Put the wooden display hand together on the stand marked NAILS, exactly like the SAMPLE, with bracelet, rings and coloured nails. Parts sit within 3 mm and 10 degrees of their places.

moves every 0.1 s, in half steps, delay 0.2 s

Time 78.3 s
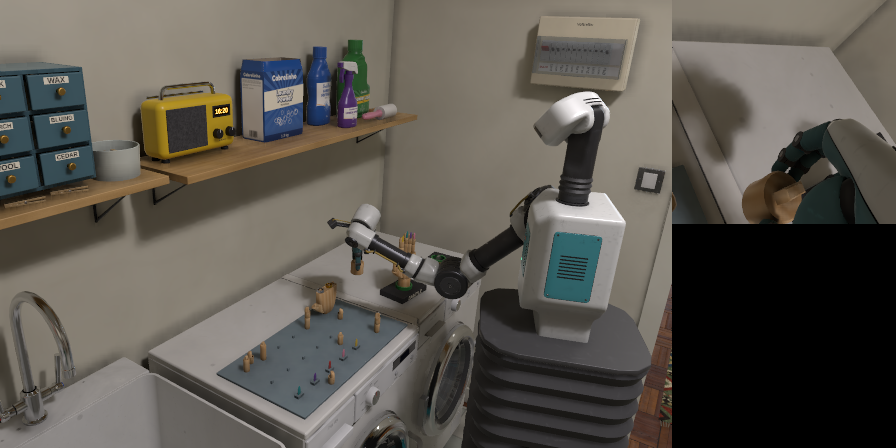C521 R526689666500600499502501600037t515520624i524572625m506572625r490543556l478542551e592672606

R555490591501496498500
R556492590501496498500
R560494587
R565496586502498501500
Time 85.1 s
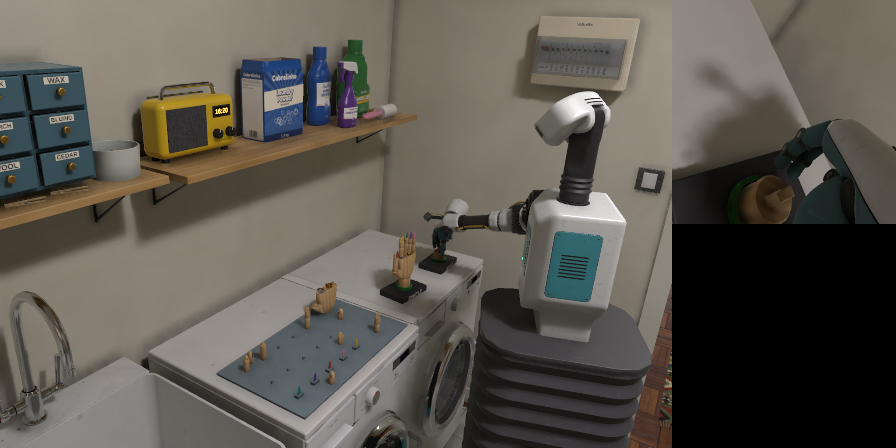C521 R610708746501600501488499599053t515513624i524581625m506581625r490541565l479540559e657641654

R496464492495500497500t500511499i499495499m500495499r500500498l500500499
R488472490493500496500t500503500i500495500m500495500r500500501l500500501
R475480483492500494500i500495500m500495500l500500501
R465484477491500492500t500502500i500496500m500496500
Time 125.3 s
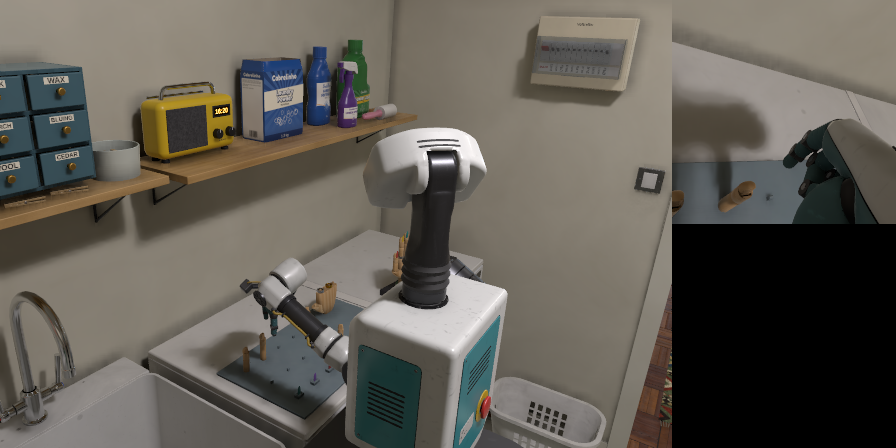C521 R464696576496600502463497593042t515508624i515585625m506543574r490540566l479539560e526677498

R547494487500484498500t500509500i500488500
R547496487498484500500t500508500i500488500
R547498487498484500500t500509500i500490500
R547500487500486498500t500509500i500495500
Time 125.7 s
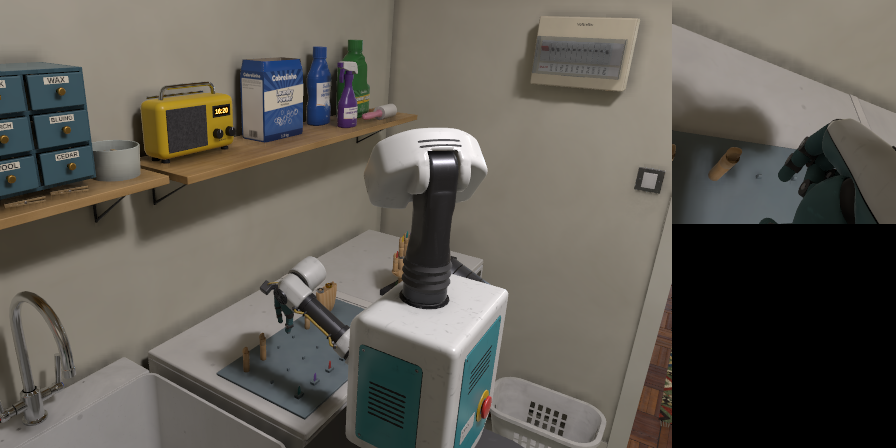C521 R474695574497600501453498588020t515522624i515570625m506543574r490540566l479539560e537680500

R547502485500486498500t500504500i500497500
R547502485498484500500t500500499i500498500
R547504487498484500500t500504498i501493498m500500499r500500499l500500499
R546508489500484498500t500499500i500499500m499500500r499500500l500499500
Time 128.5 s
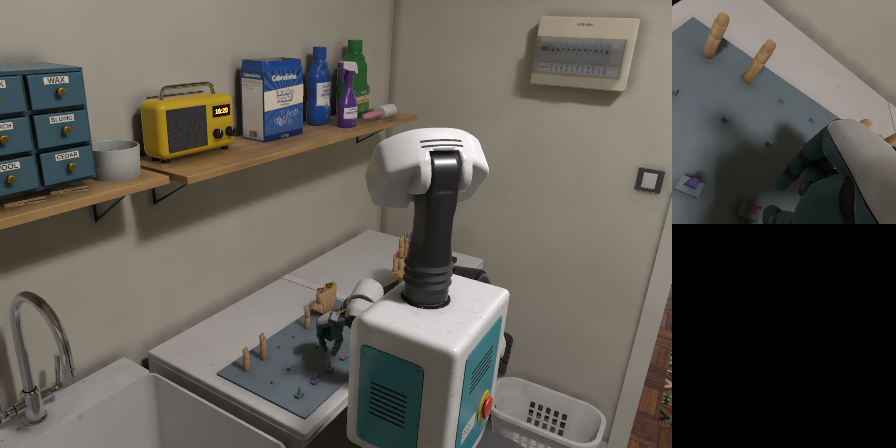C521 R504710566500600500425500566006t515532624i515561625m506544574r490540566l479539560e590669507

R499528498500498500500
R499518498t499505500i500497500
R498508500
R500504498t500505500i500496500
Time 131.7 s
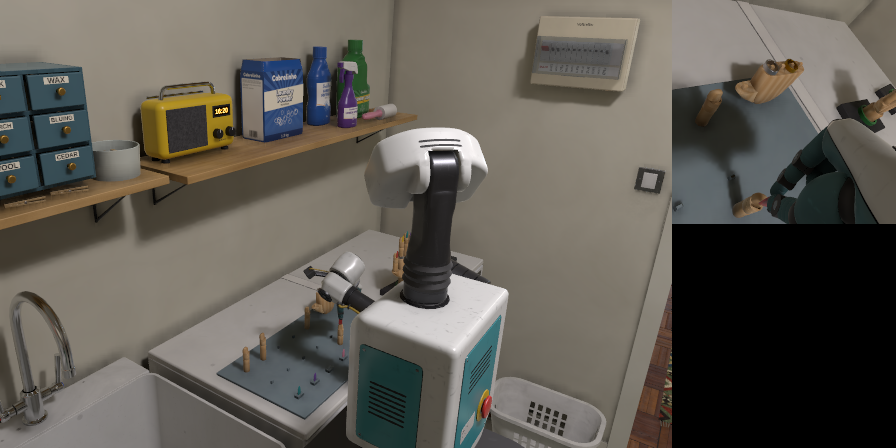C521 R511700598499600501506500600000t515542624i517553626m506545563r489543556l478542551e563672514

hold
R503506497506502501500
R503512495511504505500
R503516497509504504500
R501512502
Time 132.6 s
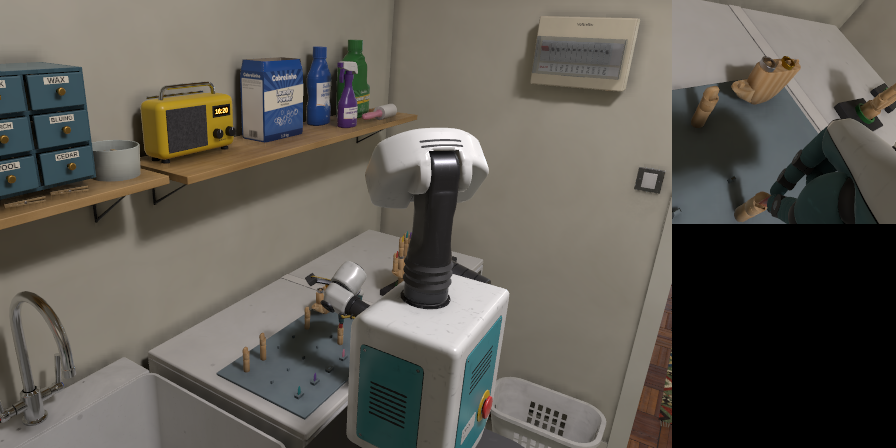C521 R512704598497600506508494600000t515542624i517553626m506545563r489543556l478542551e565674511

R501502496
hold
hold
hold
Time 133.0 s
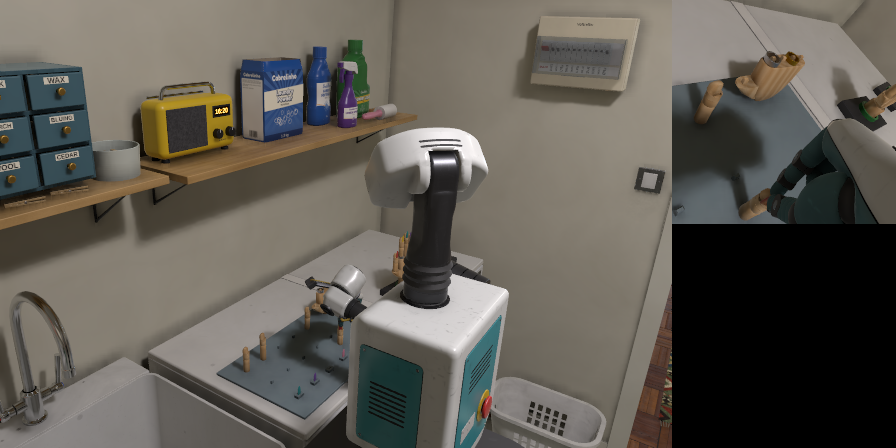C521 R512707598497600506508494600000t515542624i517553626m506545563r489543556l478542551e565674511

hold
R500496498
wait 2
R500496498t501504499i500496499
R500494498t499500500i500499500
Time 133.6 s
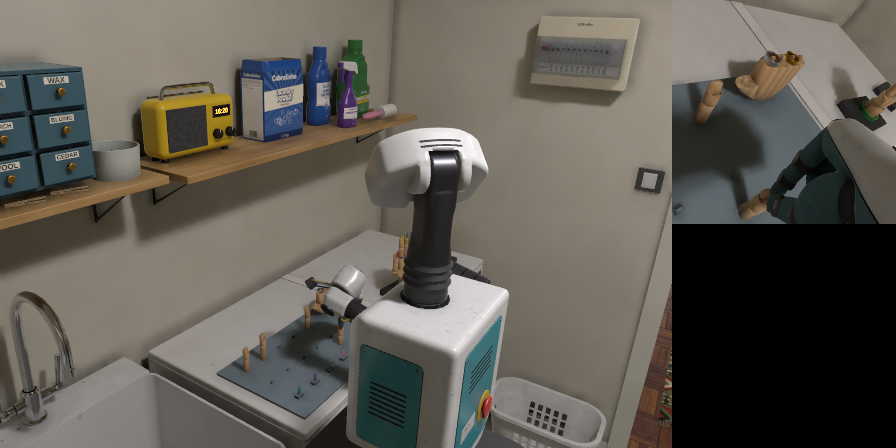C521 R512707598497600506508494600000t515542624i517553626m506545563r489543556l478542551e565674511

Rt500498500i500502500
Rt500496500i500504500
Rt500494499i499506499m500500502r500499502l500500501
Rt500495500i499504500m500497504r501496504l500500503
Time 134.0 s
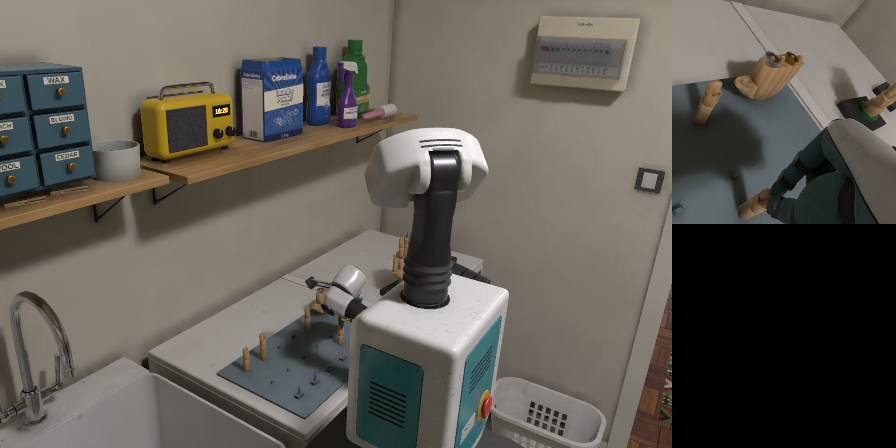C521 R512706598497600506508494600000t515540625i517554626m506545563r489543556l478542551e565674511

Rm500499507r500499505l500499504
R501486496500498500500t500497500i499503500m500500504r500499503l501498506
R499470494500496500500t500497500m500500502r500501504l501498503
R501466486499482498500m500500502l501499503
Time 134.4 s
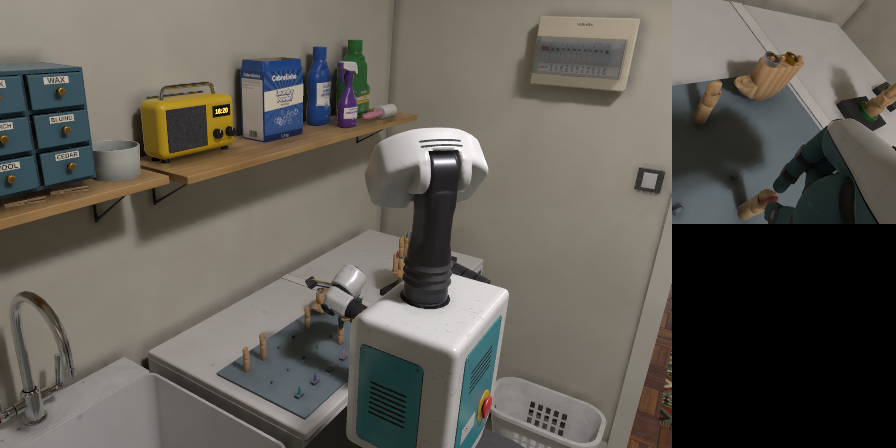C521 R512706598497600506508494600002t515535624i516560626m506543567r490541560l478541554e565674511

R502474474499464498500m500500502r500500503
R503486464497450497500m500500502
R504494460496442499500m500500502r500500502l500500501
R502500459496440499500m500500502r500500501
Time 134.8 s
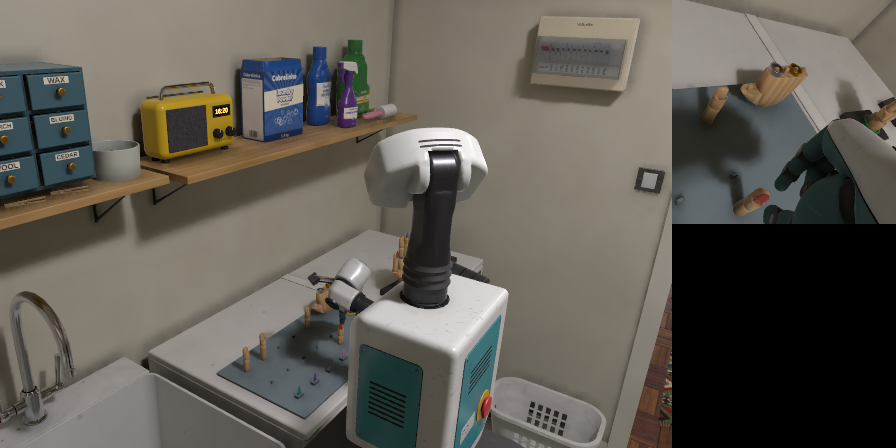C521 R512701595497600505490495599006t515532624i515562625m506543571r490541564l479539559e576670513

R502506459497442497500m500500502r500499501
R500512459497444497500r500499501
R500518459497444497500
R500522467499452498500
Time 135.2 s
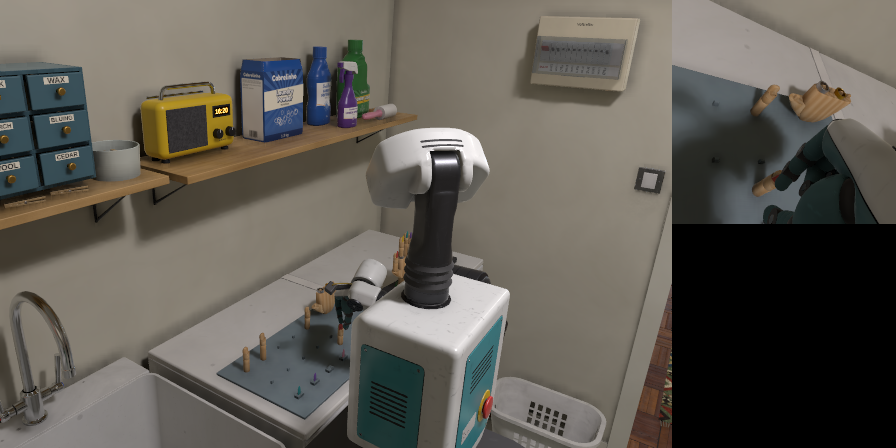C521 R513702587498600502455497589006t515532624i515562625m506543573r490541565l478539559e589661515

R501524480500468500500
R500520490500484500500
R499514496
R499506498
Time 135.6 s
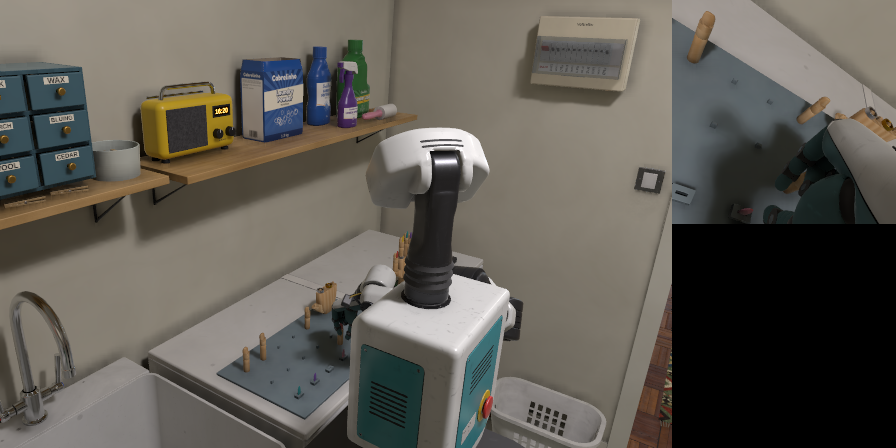C521 R514707581500600501428499570006t515532624i515562625m506543574r490540566l478539559e597653517

hold
R499498498
hold
hold
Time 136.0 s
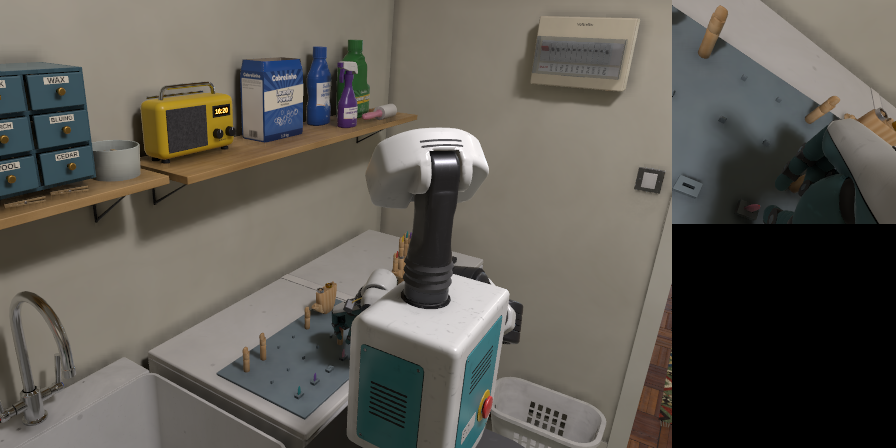C521 R514709580500600501427499568006t515532624i515562625m506543574r490540566l478539559e597655516

R499506498500496500500
R499516496500494500500
R499526496500494500500
R499532498
R499528498
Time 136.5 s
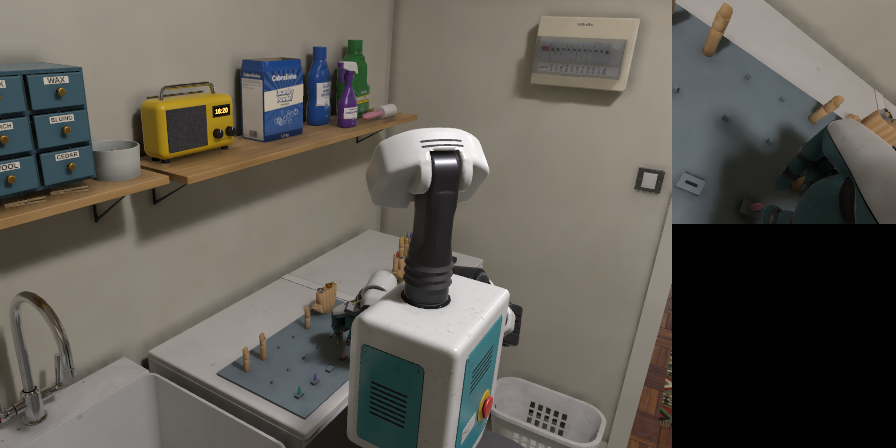C521 R514711580500600500425500566006t515532624i515562625m506543574r490540566l478539559e596656515

R499518498t500505500i500495500
R500508500
R500504498t500505500i500495500
Rt500505500i501494500
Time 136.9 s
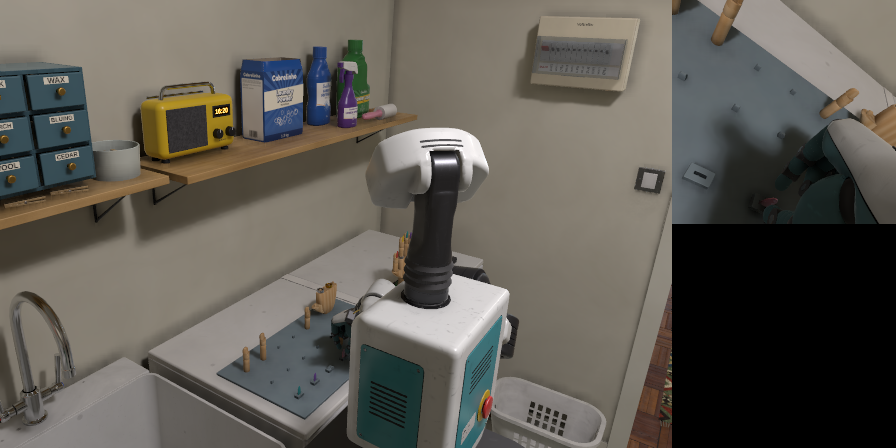C521 R514717580500600500424500565004t515533624i515561626m506543574r490540566l478539559e594661512

R499498498t500505500i501495500
Rt500505500i501495500
Rt500503499i500496499
Rt501506497i501492497m500500499r500500498l501500499
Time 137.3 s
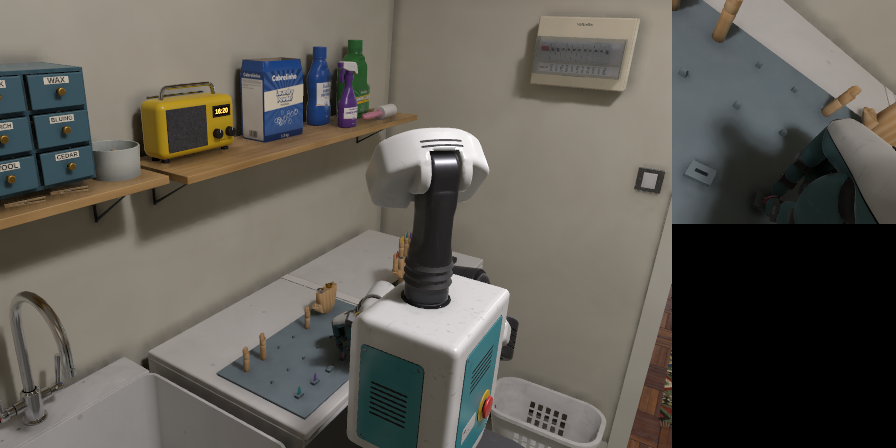C521 R514718580500600500424499565000t515539625i516554626m506543574r490540566l478539559e593662512

Rt501508496i501490496m500500497r500500497l501500497
Rr500500497
R499490498t501509497m500500497r500500497l501500497
R499478498m500500497r500500497
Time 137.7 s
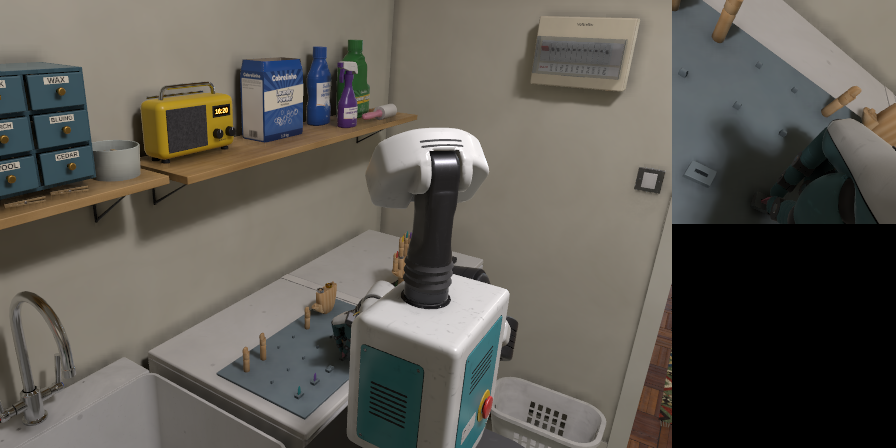C521 R514718580500600500424499565000t515540624i517552625m506543572r490540564l479539558e593662512

R500466500500510500500m500500497r500500497l500500498
R503458505500526500500
R509450513500538500500m500500497r500501497l500500498
R518448521500544500500
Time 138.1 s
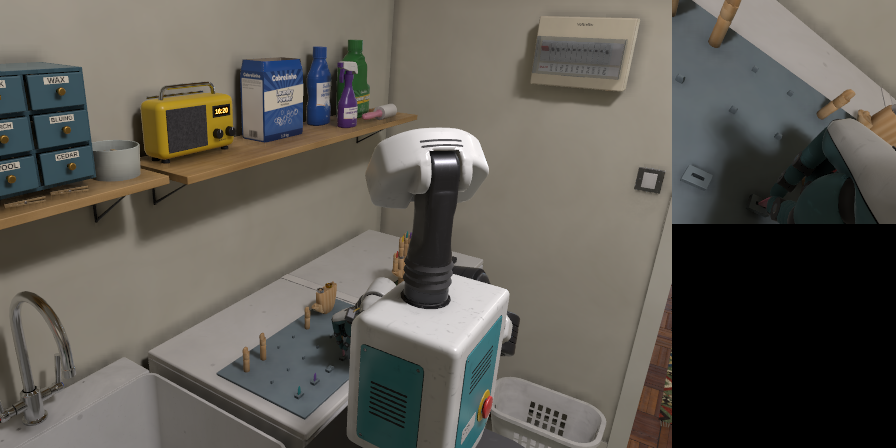C521 R514714580500600500426499567000t515540624i517552625m506543568r490540561l479539555e595660513

R525448533500544500500m500500497r500501498l500501498
R533452543500542500500
R540454555500538500500m500501498r499501498l500501499
R547460561500532500500
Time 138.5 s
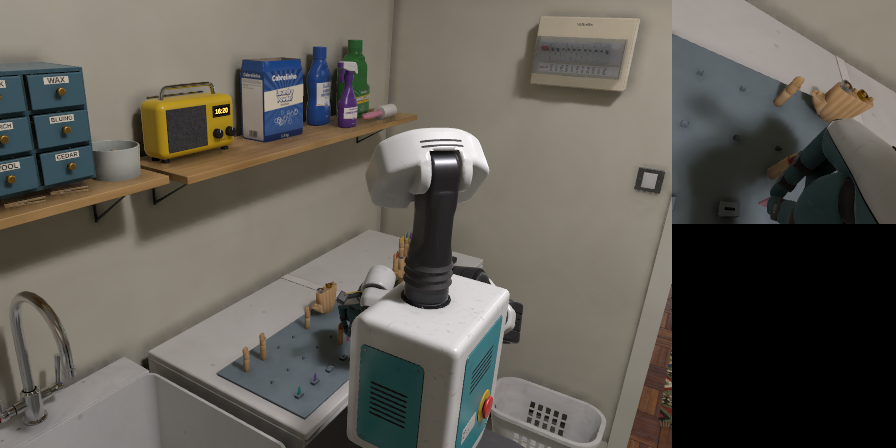C521 R518703586499600500452499588000t515540624i517552625m507543565r490541558l479540552e597651518

R553466569500528500500
R557474572500524500500m500501499r500502499l500501499
R557484576502520500500
R557498576502516499500
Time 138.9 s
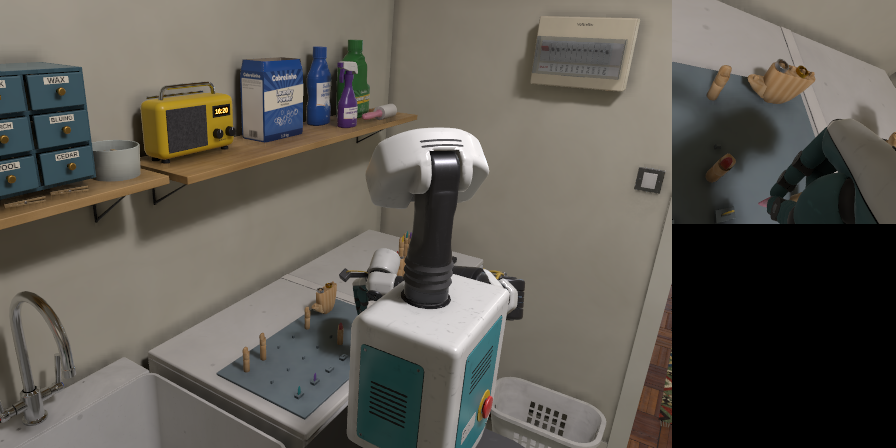C521 R527697598499600500471500596000t515540624i517552625m507544563r490541556l478541552e598642523

R547512559500512498500
R527526533
R511526513
R502514500
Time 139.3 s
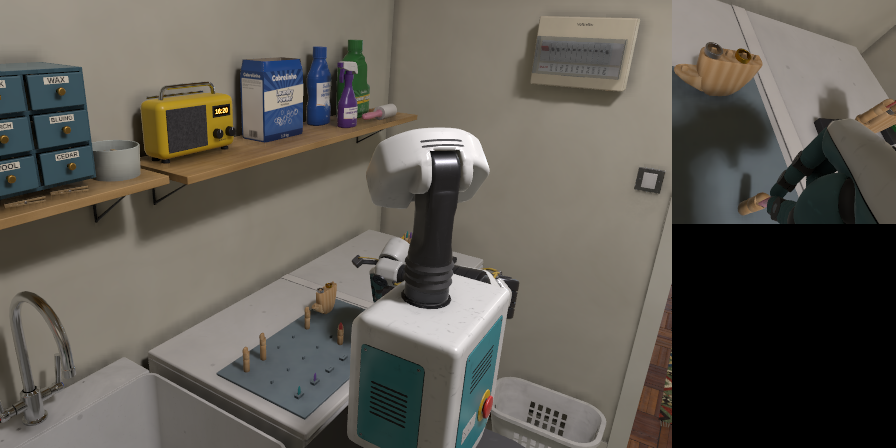C521 R539696613499600500483500599000t515540624i517552625m507545563r490543556l478542551e594644525

R500502498502500500500
hold
hold
hold
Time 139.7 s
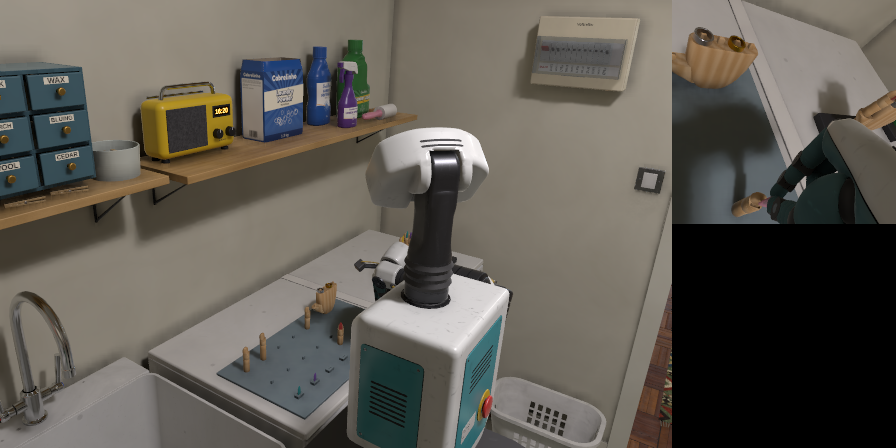C521 R540700615499600500484499599000t515540624i517552625m507545563r490543556l478542551e591649524

R501504496506500501500
R501512496511498505500
R500514498
R500512502
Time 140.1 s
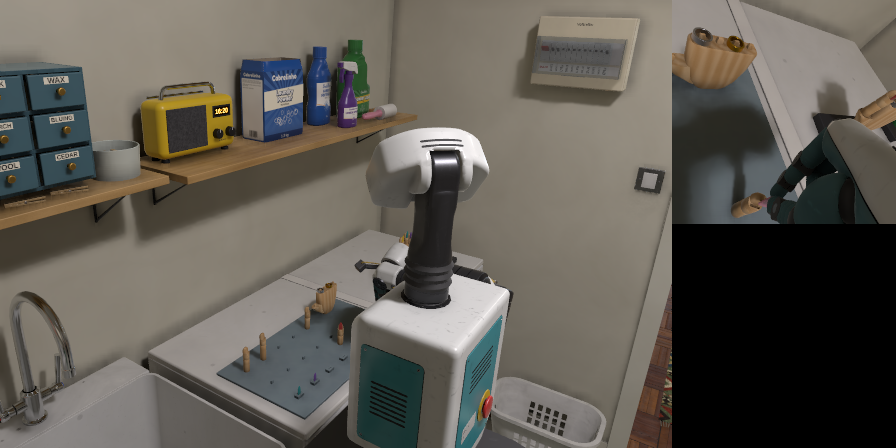C521 R540701616499600502484498599000t515540624i517552625m507545563r490543556l478542551e592649523

R498512501
R496512499
R499508498
R501506496
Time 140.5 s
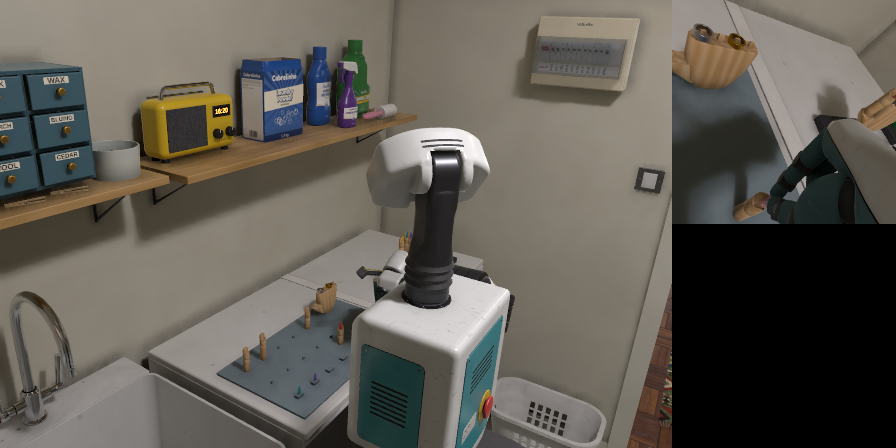C521 R541704616497600505483494598000t515540624i517552625m507545563r490543556l478542551e592651522

R501504494
R499500496
hold
hold
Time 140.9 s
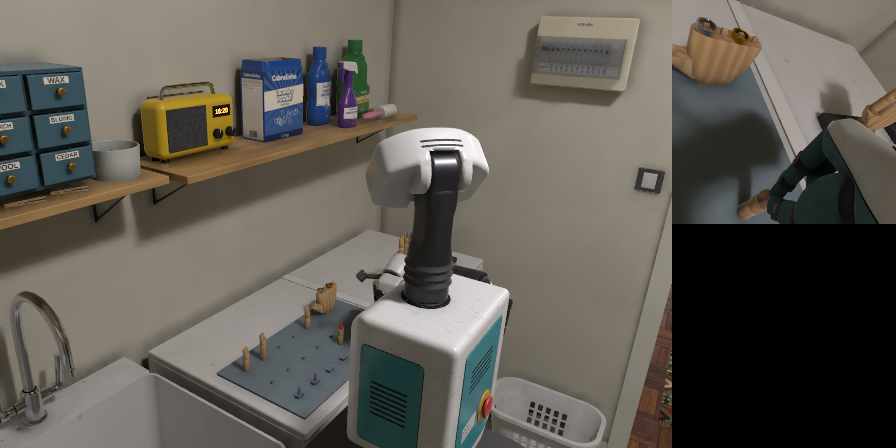C521 R540707616497600506483494598000t515540624i517552625m507545563r490543556l478542551e591653521

hold
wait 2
Rt501504499i501496499
R500494498t501500500i500499500
Rt500498500i500502500
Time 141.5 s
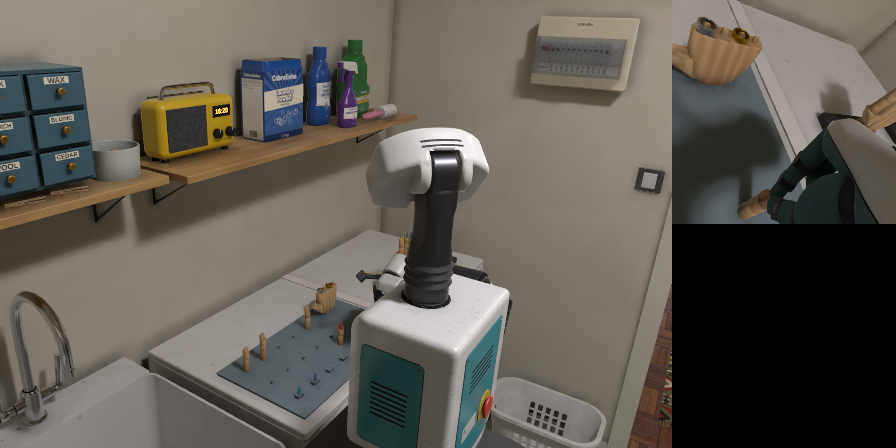C521 R540707616497600506483494598000t515540624i517552625m507545563r490543556l478542551e591653521

Rt500496500i500504500
hold
Ri499504500m500500501r500499501l500500501
Ri499503500m500499505r500498504l500498504
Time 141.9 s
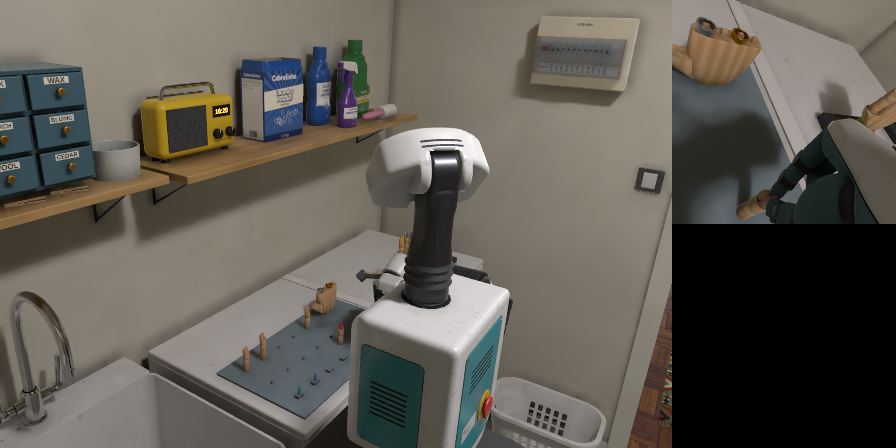C521 R540706616497600505483494598000t515538624i517554625m507545563r490543556l478542551e591653521

R497488495t500497500i499505500m500499504l500499503
R497470495500498500500t500496500m500499507r500499506l501499505
R491460485500490500500m500501504r500499505
R477462470499474498500m500501504r500500504l500500503
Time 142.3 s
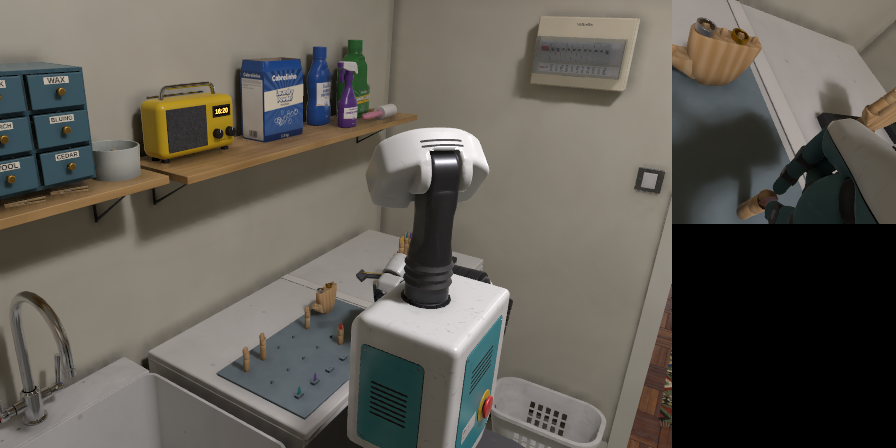C521 R540706616497600505483494598001t515535624i516559625m507544566r490541559l478540554e592652521

R464476454497462497500m500500502r500500502l500500502
R459488449497458497500r500500502
R458498446497456497500m500500502
R459506449497456497500
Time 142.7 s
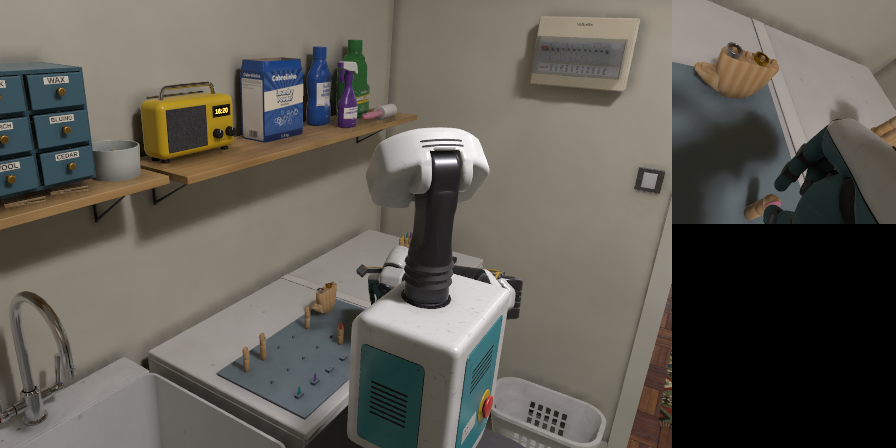C521 R536700611497600504467495594006t515532624i515561626m507545572r490541564l478540558e598642524

R459516449497458497500m499500502l501499501
R461526451497460497500
R467530459498468500500m500499501
R481530475498480500500
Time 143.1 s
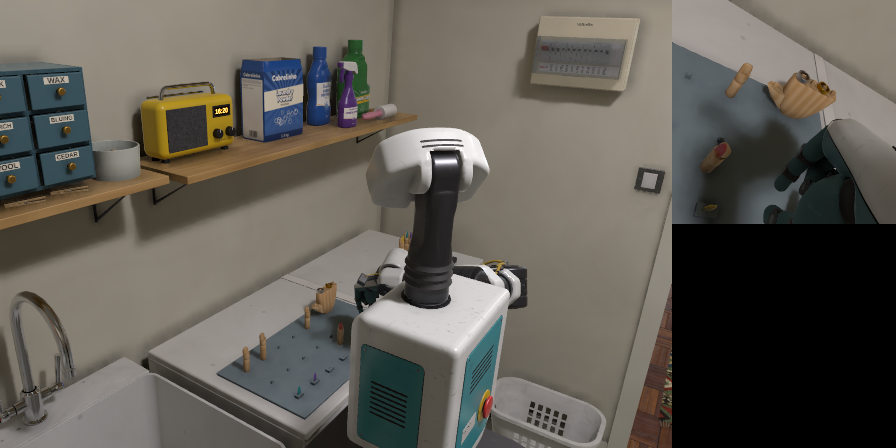C521 R528702600499600502440498580006t515532624i515561626m506544574r490540566l478540559e600638524

R493524488
R497514495500498500500
hold
hold
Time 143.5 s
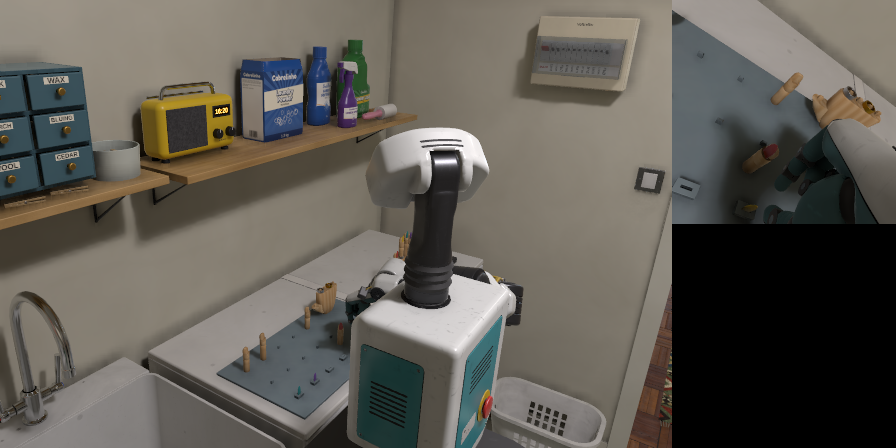C521 R523708595500600500428500569006t515532624i515561626m506544575r490540566l479539560e597647521

hold
hold
R499506498500496500500
R499516496500492500500
R499528496
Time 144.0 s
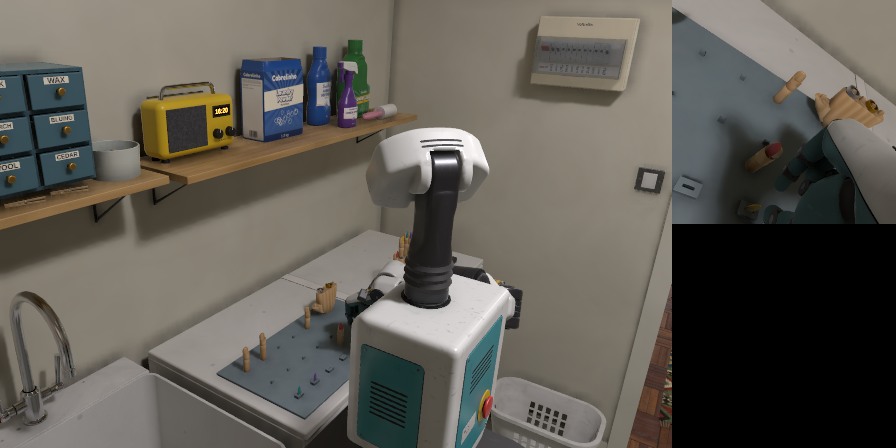C521 R523709595500600500427500569006t515532624i515561626m506543575r490540566l479539560e597648521

R501532496500496500500
R501528496
R499518498t500504500i500495500
R498508500
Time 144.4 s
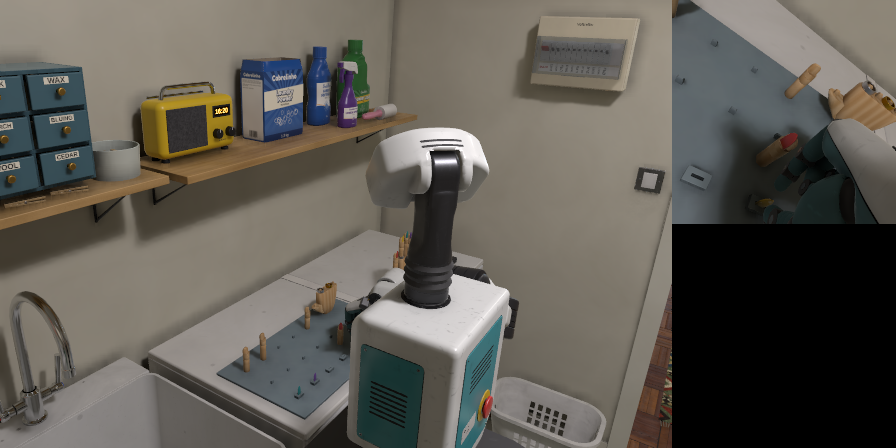C521 R523715594500600500424500566006t515532624i515561626m506543575r490540566l479539560e595653519

R499502498t500504500i501494500
R500498498t500504500i501494500
Ri501494499
Rt500504500
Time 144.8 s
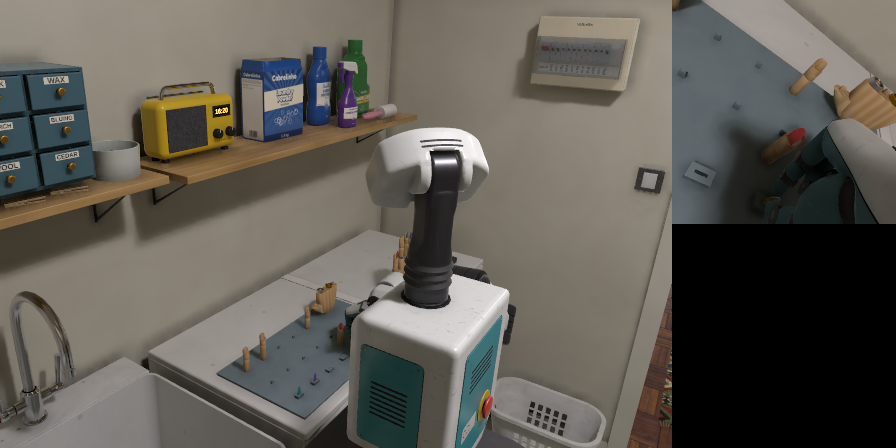C521 R523718594500600500424500565000t515536624i516556626m506543575r490540566l479539560e593656518

Rt500502500
Rt501503499i501496499m500500499
Rt501507497i501491497m500500497r500500497l500500498
Rl501500497
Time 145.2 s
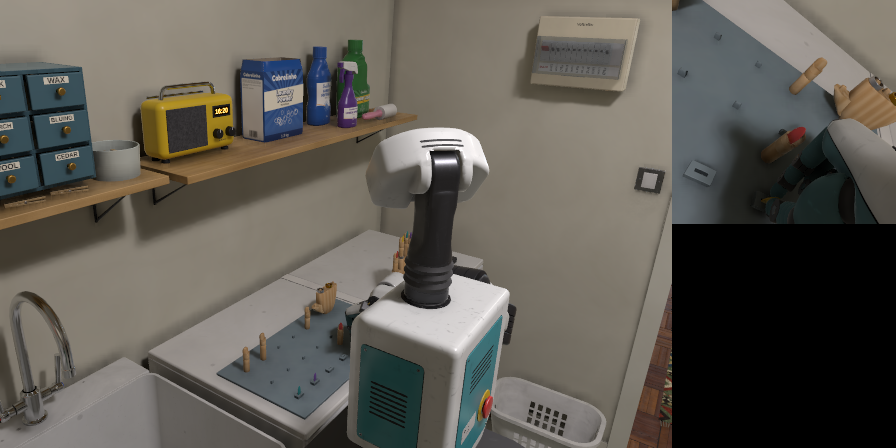C521 R523718594500600500424500565000t515538624i517552625m506543575r490540566l479539560e593656518

R499490498t500508497i501491497m500500497r500500497
R499480498m500500497r500500497l501501497
R489462493t501507498m500500497
R475440486m500500497r500500497l500500498
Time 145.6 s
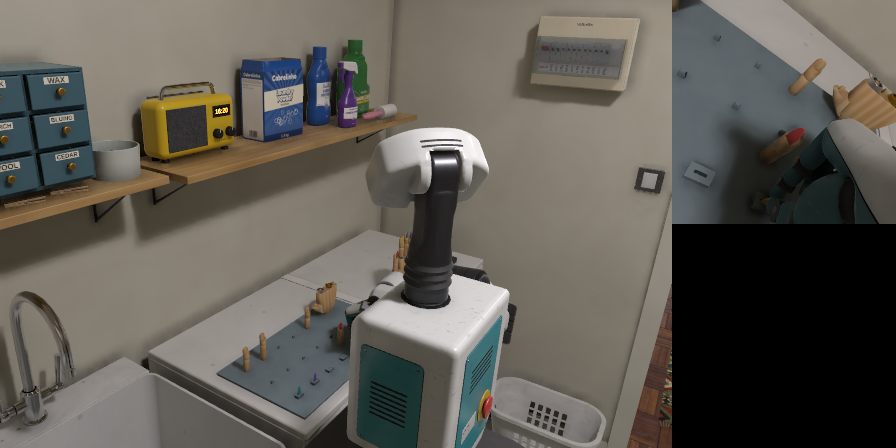C521 R523716594500600500424500566000t515539624i517551625m506544570r490540562l479539556e594655518

R454432478m500500497r500500497l500500498
R432438469
R416450463t501508497i501493497m500500497r500501498l500501498
R409456461
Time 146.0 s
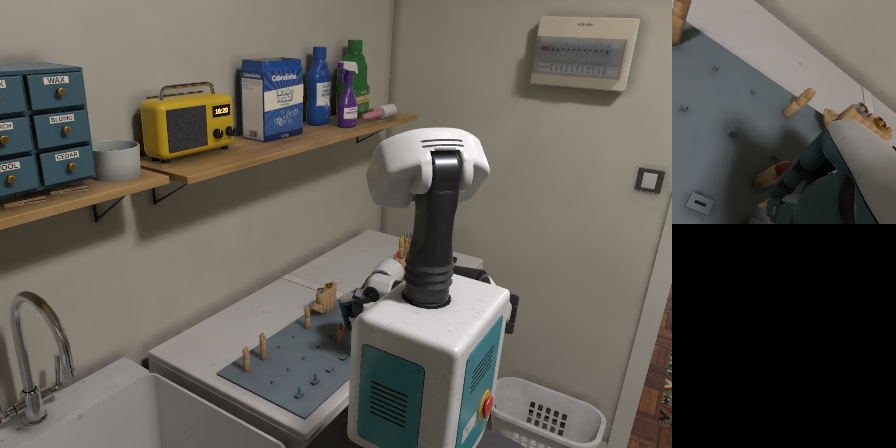C521 R517706591500600500424500566000t515539624i517550625m506544567r490540559l479540554e595651520

R407464461
R405470458m500501498r499501499l500501499
R407474459500502500500
R405478458
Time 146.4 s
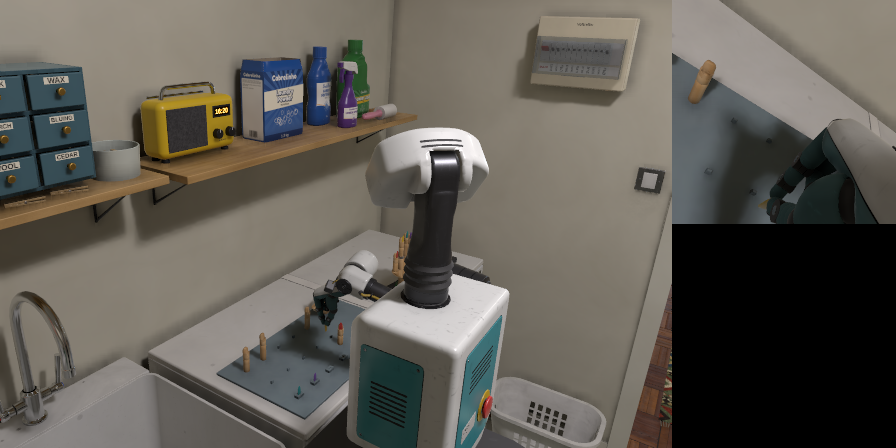C521 R498698583499600500425500566000t515539623i517551625m507544565r490541557l479541552e579664518

R405482458t501507498r500501499
R404484456
R406486456
R404492456
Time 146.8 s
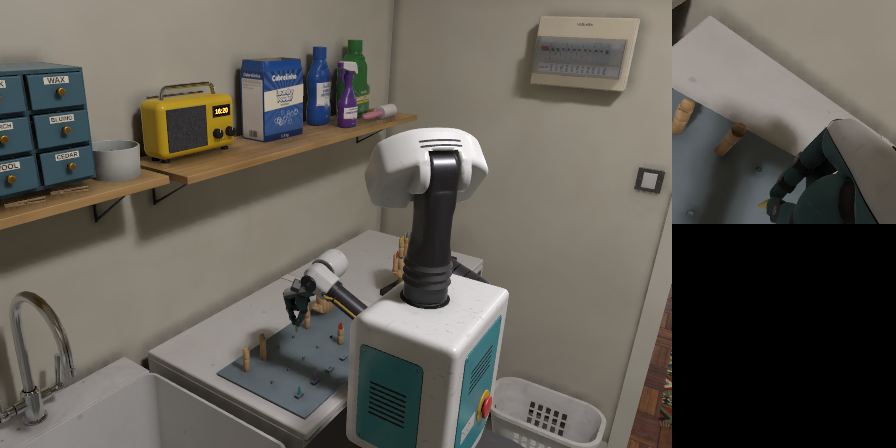C521 R478694575499600500425500566000t515539624i517551625m507545563r490542556l478542551e554675510

R407498459502502500500
R411506460
R428514466
R454522476
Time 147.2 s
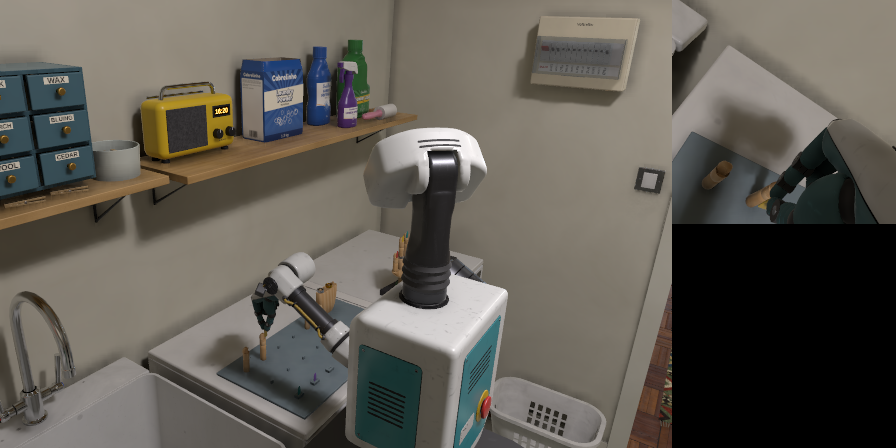C521 R458693567499600500426500567000t515539624i517551625m507545563r490542556l478542551e530677500

R480522489
R497512497
R502502499
hold
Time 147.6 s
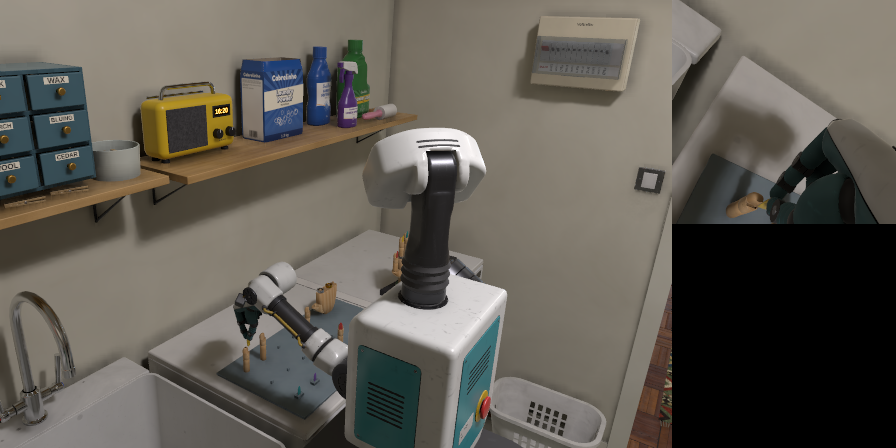C521 R449698563499600500426499567000t515539624i517551625m507545563r490542556l478542551e521676494

hold
hold
hold
R499504494504502509500
R500512492506504518500
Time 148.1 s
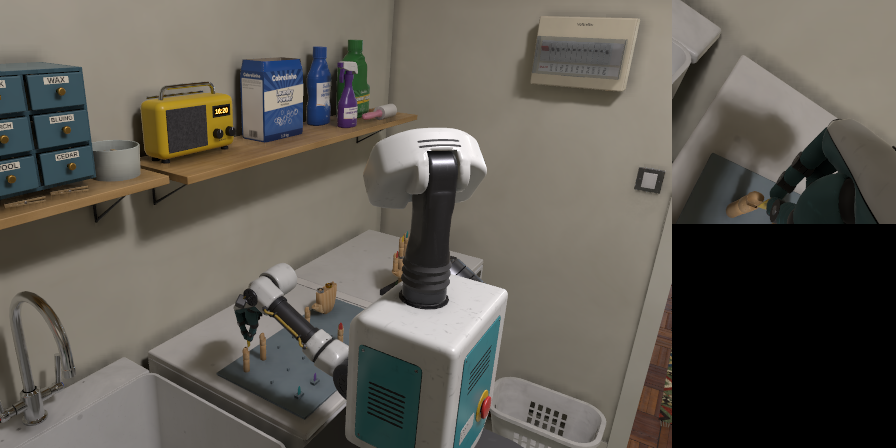C521 R449698563499600500426499567000t515539624i517551625m507545563r490542556l478542551e521677494

R499516496505504514500
R496512501
R494512501
R499512498
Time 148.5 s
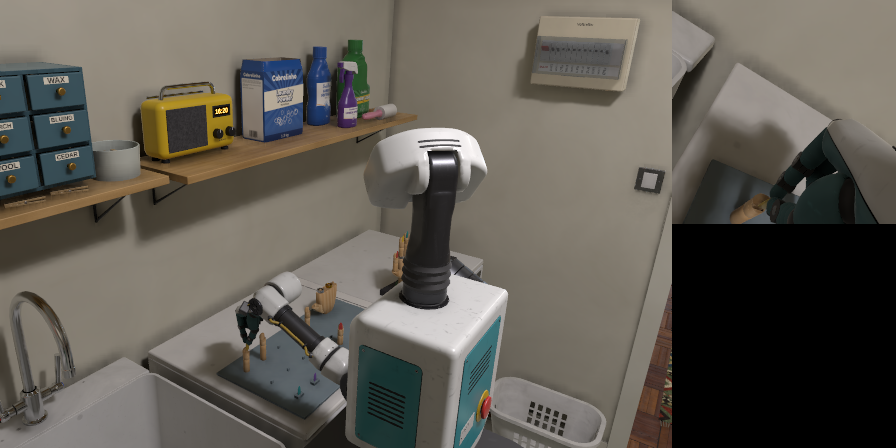C521 R449702563491600503428491568000t515539624i517551625m507545563r490542556l478542551e524679491

R501510496
R503506497
R503502497
hold
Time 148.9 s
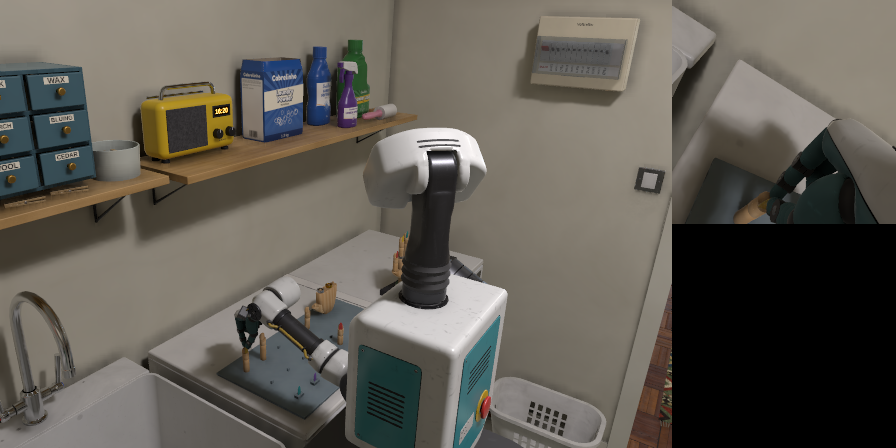C521 R448704563491600503428491568000t515539624i517551625m507545563r490542556l478542551e525680491

hold
hold
Rt501504499i501496499
R500496498t501500500i500499500
Rt500498500i500502500
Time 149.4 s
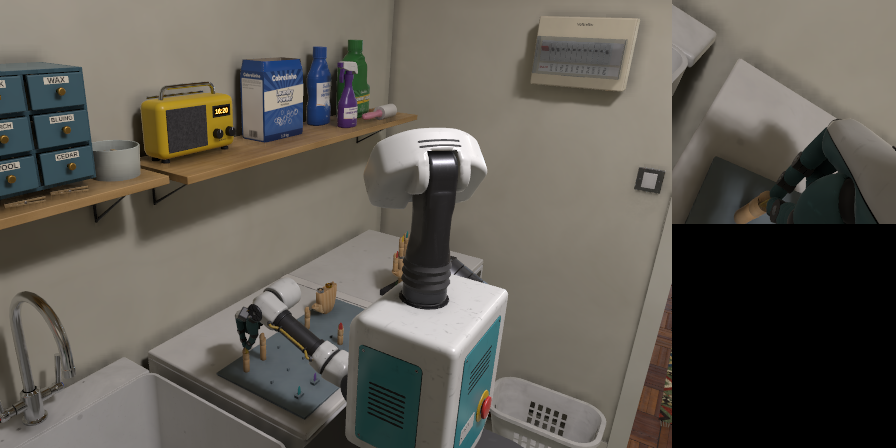C521 R448704563491600503428491568000t515539624i517551625m507545563r490542556l478542551e525680491

Rt500496500i500504500
R501496496
Ri499503500
Rt500501500
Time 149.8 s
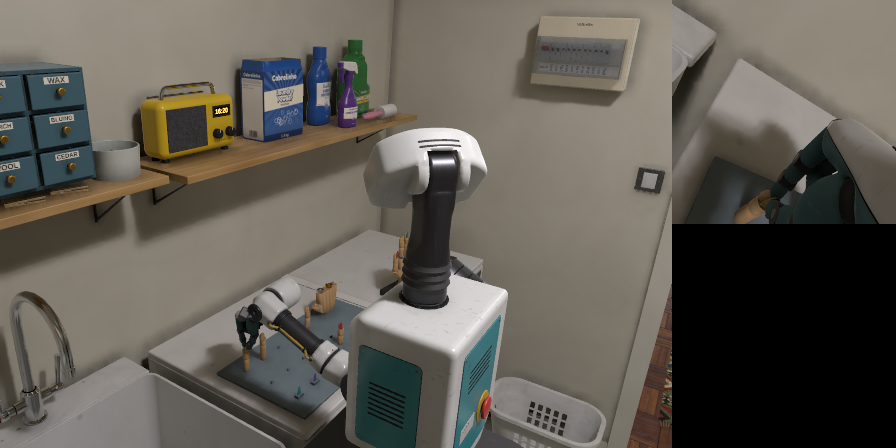C521 R448704563491600503428491568000t515536624i517553625m507545563r490542556l478542551e525680491

Rt500502500
Rt500501500i500503500m500500502r500499502l500499501
Rm500497504r500499504l501497503
Rt500499500i499503500m500499507r500499503l500498505
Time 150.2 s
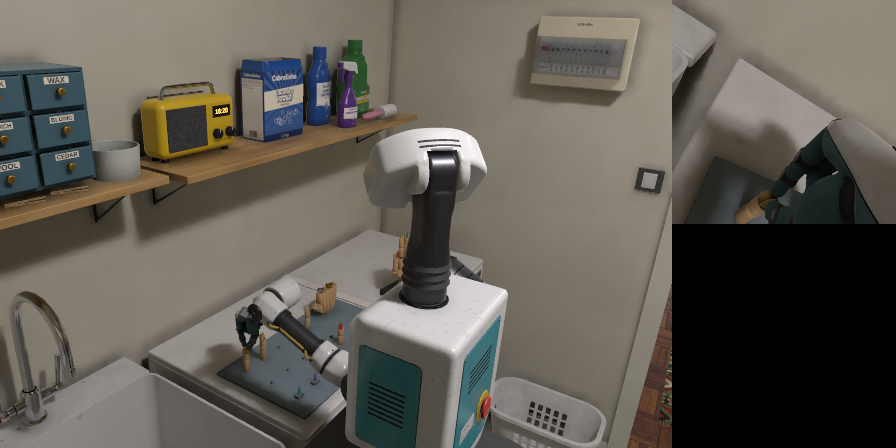C521 R449704563491600503428491568000t515536624i516555625m507545563r490542556l478542551e525680491

Rm500500504r500499506l500499503
Ri500501500m500500502l500500502
Rm500500502r500500504l501500502
Rr500500502
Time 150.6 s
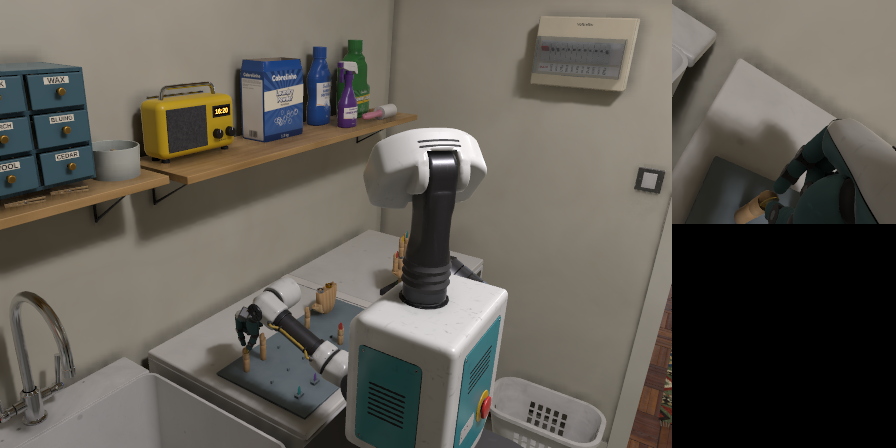C521 R449704563491600503428491568001t515535624i516558625m507543569r490540562l478539556e525680491

Rm500500502r500500502l501500502
Rm500500502l500500502
Rm500500502
Rm500500502l500500501
R501486496t500497500i499503500
R503466497
R520454484
